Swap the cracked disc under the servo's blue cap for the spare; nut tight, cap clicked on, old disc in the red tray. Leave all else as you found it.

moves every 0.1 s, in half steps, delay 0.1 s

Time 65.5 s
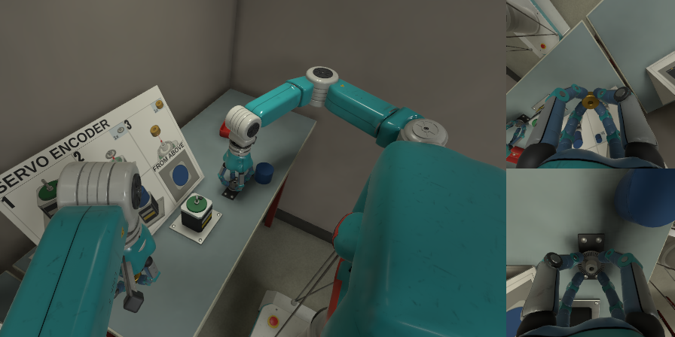C544 R508654391500600500533500406030t500478623i522500623m500522624r478500623e563594438 L467619300500600500468500405016t500514622i515500622m500485622r485500622e483568229

Rt500505500i495500500m500494500r506500500
Rt500505500i495500500m500495500r506500500
Rt500505500i495500500m500495500r506500500
Rt500505500i495500500m500494500r506500500
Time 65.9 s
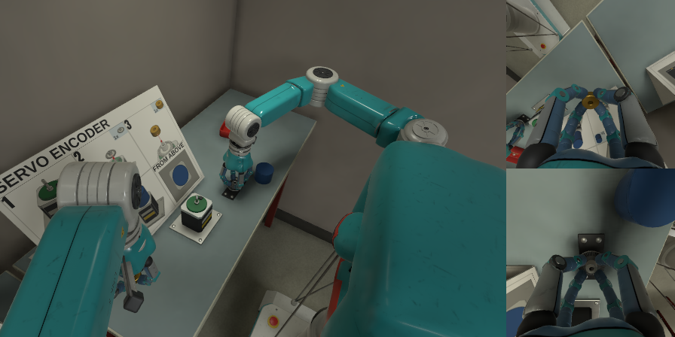C544 R508654391500600500533500406018t500484623i517500623m500516623r484500624e563594438 L467619300500600500468500405016t500514622i515500622m500485622r485500622e483568229

Rt500505500i495500500m500494500r506500500
Rt500505500i494500500m500499500r507500500
Rt500501499i498500499m500496498r503500498
Rt500505497i492500496m500490495r509500495 Lt500467473i457499451m499543448r544499447
Rt500509494i486500492m500483491r515500491
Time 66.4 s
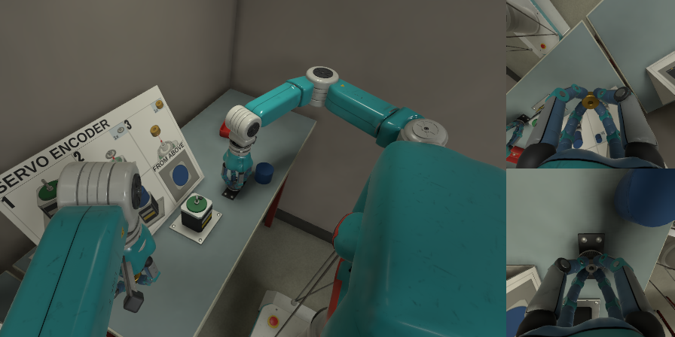C544 R508654391500600500533500406014t500487624i514500624m500515624r487500625e563594438 L467619300500600500468500405016t500514622i515500622m500485622r485500622e483568229

Rt500512493i483500490m500480489r518500489
Rt500511494
hold
R502490500
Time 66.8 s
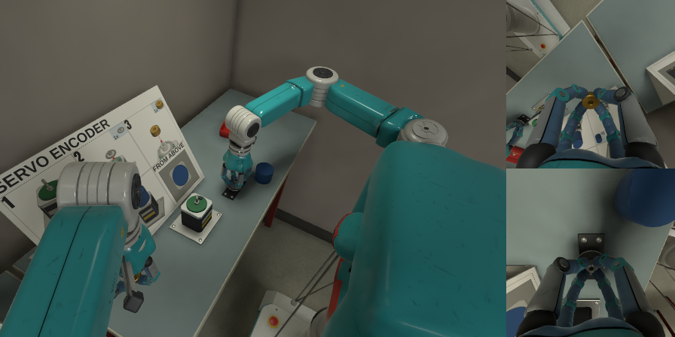C544 R508654391500600500533500406011t500488622i513500623m500513624r488500623e563594438 L467619300500600500468500405016t500515622i515500622m500485621r485500622e483568229

R502476500
R500452500
R500424500
R495406491
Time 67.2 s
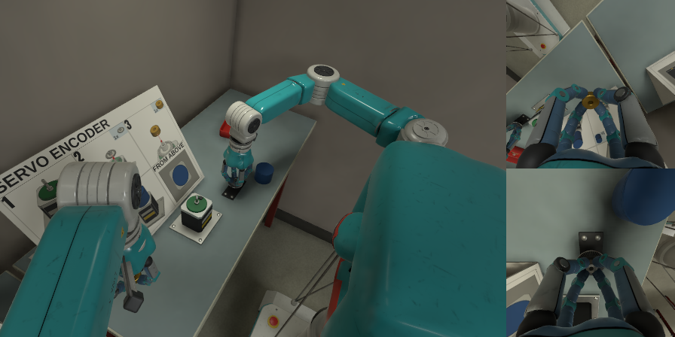C544 R508647391500600500533500406011t500488622i513500623m500513624r488500623e563589438 L467619300500600500468500405016t500515622i515500622m500485621r485500622e483568229

R484398476e484444480
R470408455
R456428434
R445456419
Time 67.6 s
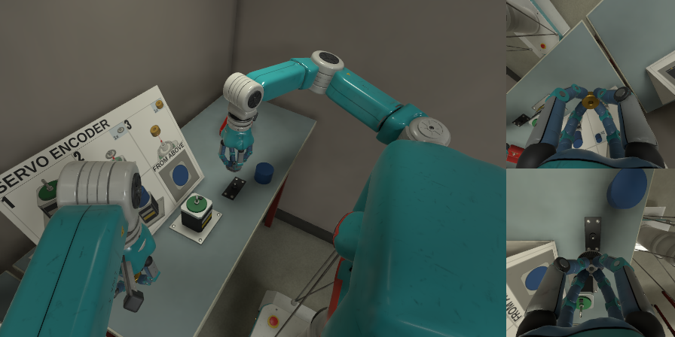C544 R503628385499600500533500406011t500488622i513500623m500513624r488500623e556579430 L467619300500600500468500405016t500515622i515500622m500485621r485500622e483568229

R438476412
R436488410
R440496412 Li457499451m499543449
R452508429
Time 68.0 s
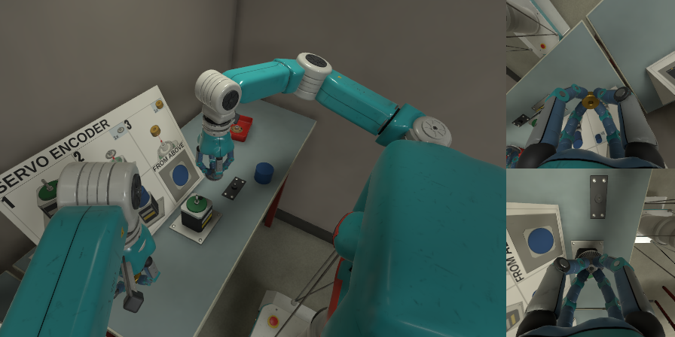C544 R491624369500600500533500406011t500488622i513500623m500513624r488500623e546578415 L467619300500600500468500405016t500515622i515500622m500485621r485500622e483568229

R474522459e480508456
R489524485e493506485
R498512496t500510495i483501490r516501491e500504498
Re502500502
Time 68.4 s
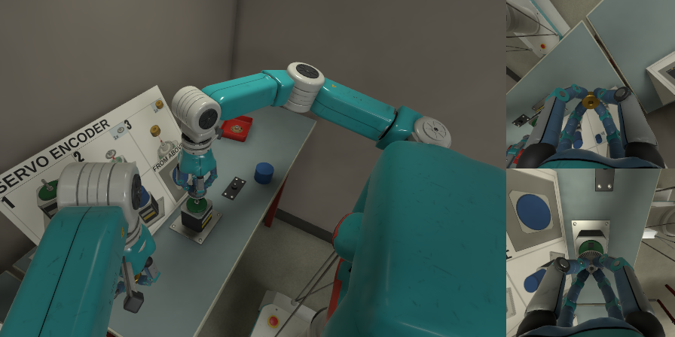C544 R484628359500600500533500406011t500488622i513500623m500513624r488500623e540580404 L467619300500600500468500405016t500515622i515500622m500485621r485500622e483568229

hold
hold
hold
R502498498
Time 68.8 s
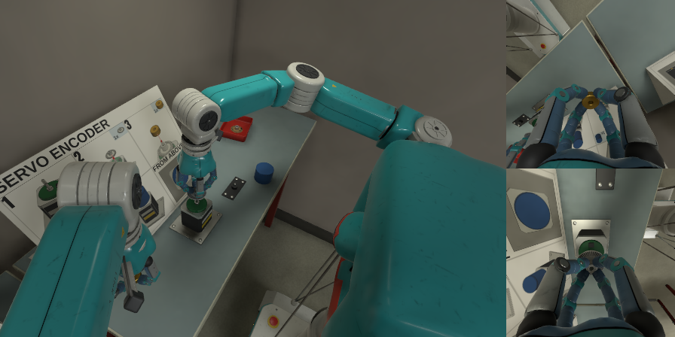C544 R484628359500600500533500406011t500488623i513500623m500513624r488500623e540580404 L467619300500600500468500405016t500515622i515500622m500485621r485500622e483568229

R502500498
R500504498
R500508498
R502512498
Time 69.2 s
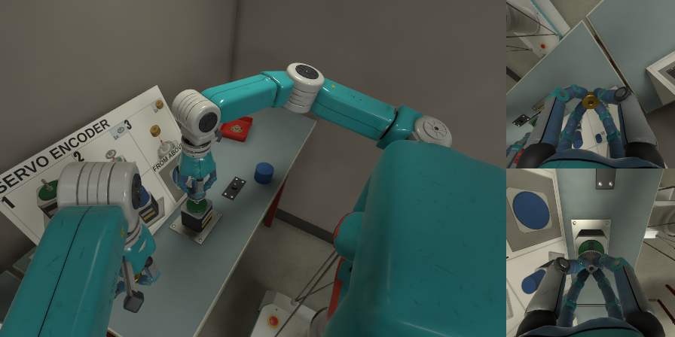C544 R484629358500600500533500406011t500488623i513500623m500513624r488500623e540580403 L467619300500600500468500405016t500515622i515500622m500485621r485500622e483568229

R502516500
R502516500
R502516500
R502516500
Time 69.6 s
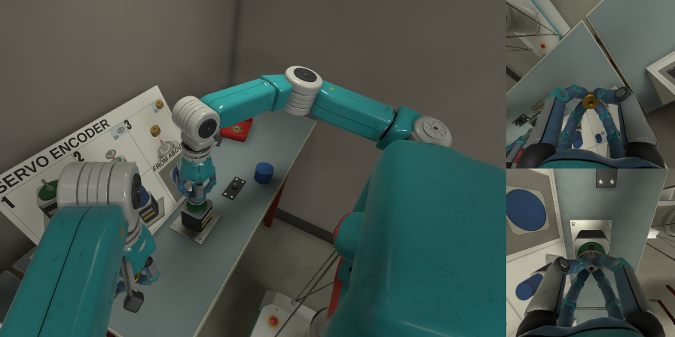C544 R484633358500600500533500406011t500488623i513500623m500513624r488500623e540583404 L467619300500600500468500405016t500515622i515500622m500485621r485500622e483568229

R502516500500502500500i483501490m501481489r516501491
R502510498i483501490m501481489r516501491
Ri483501490m501481489r516501491
Ri483501490m501481489r516501491
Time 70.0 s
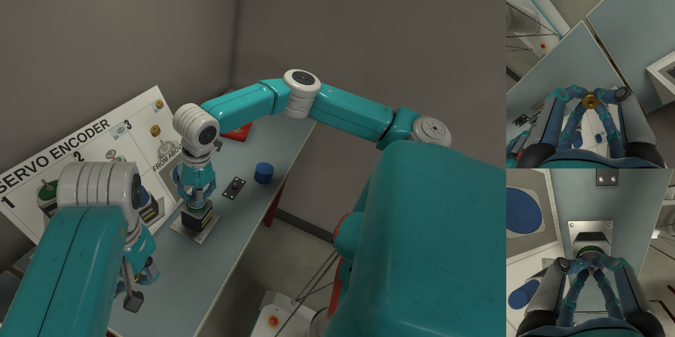C544 R484636358500600500532500405011t500488623i513500623m500513624r488500623e540584404 L467619300500600500468500405016t500515622i515500622m500485621r485500622e483568229

Ri483501490m501481489r516501491
Ri483501490m501481489r516501491
Ri483501490m501481489r516501491
Rt500505497i491501495m501490495r508501496
R500498500500498500500t500499500i499500500m500499500r501500500
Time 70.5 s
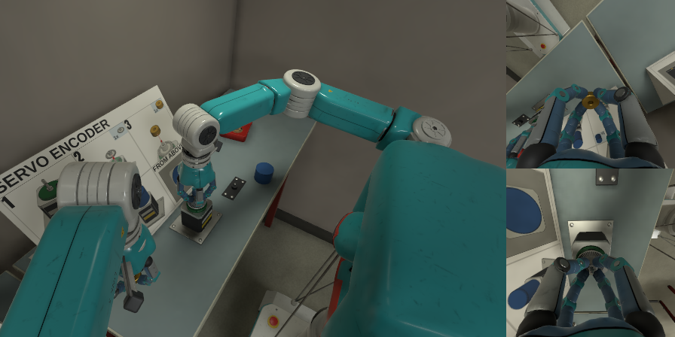C544 R484636358500600500532500405011t500488623i513500623m500513624r488500623e540584404 L467619300500600500468500405016t500515622i515500622m500485621r485500622e483568229

R500496500t500498500i501500500m500501500r499500500
R502496500500500500500t500497500i503500500m500503500r497500500
R502496500t500497499i503500499m500504499r496500499
R502494500t500493500i508500499m500508499r491500499
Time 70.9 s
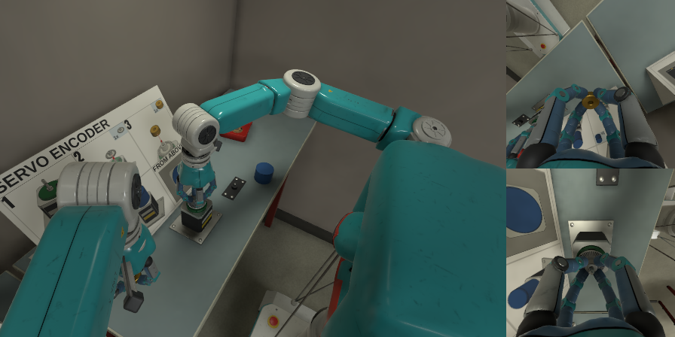C544 R484636358500600500533500406018t500485623i516500623m500516624r485500623e540584404 L467619300500600500468500405016t500515622i515500622m500485621r485500622e483568229

R502480498t500485500i515500500m500515499r484500499
R502458498t500478501i522500501m500521500r477500500
R513444513t500474500i527500500m500526500r473500500 L505496511
R533440535t500479500i522500500m500522500r477500500 L511498533
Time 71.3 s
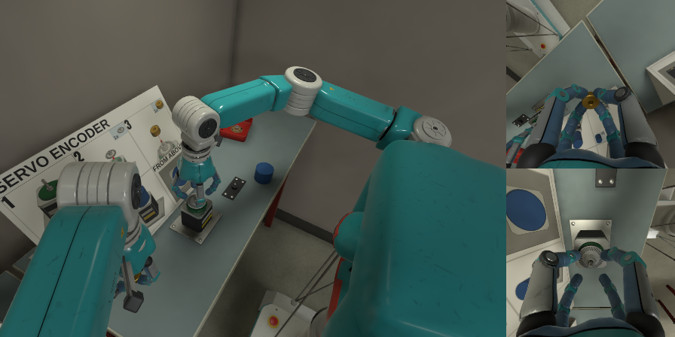C544 R485629359500600500533500406058t500464623i535500623m500535623r465500623e541581405 L467619301500600500468500405016t500515622i515500622m500485621r485500622e483568230

R555458555t500487500 L520498562
R570486569r493500500 L528500585
R579506577e562500596 L531500599m499543450
R581512580 L533500603
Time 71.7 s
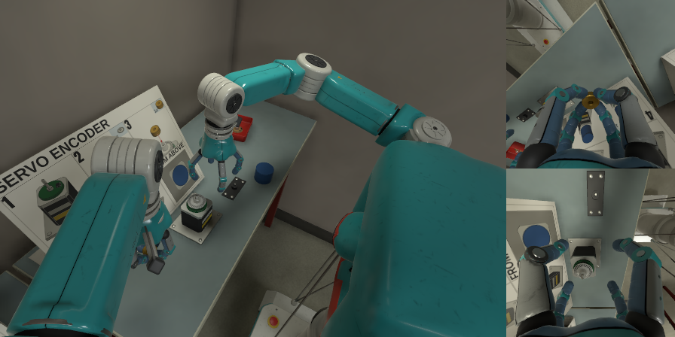C544 R498625373499600500533500406084t500451623i549500623m500549623r451500623e551578423 L472620317500600500468500405016t500515622i515500622m500485621r485500622e480568245

R579512577 L533498603
R579512577 L533498603
R579512577 L535500604
R579512577 L535500604
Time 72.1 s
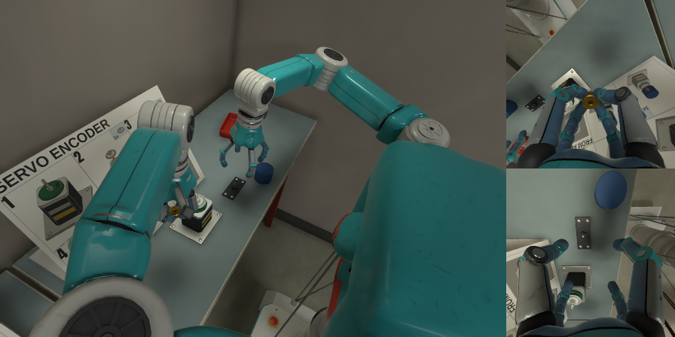C544 R515628390499600500533500406085t500451623i549500623m500549623r451500623e568580440 L479620340500600500468500405016t500515622i515500622m500485621r485500622e481569267

R576522573 L532512595
R566542566e584514546 L525532581
R548554549e563516532 L517544556
R526554524 L508544527
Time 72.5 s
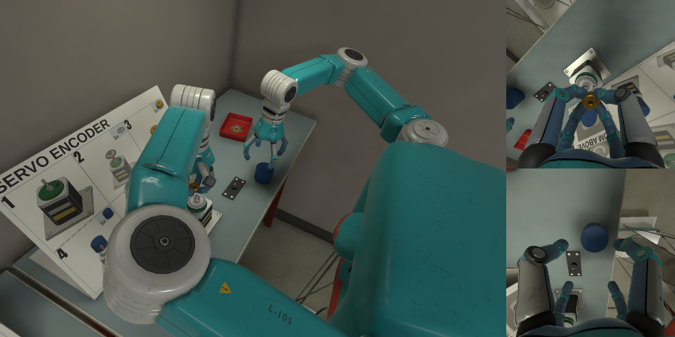C544 R529637404500600500533500406085t500451623i549500623m500549623r451500623e585583450 L485627357500600499468500405016t500515622i515500622m500485621r485500622e485573285

R509538507 L503528506
R504516500
L502500498
hold
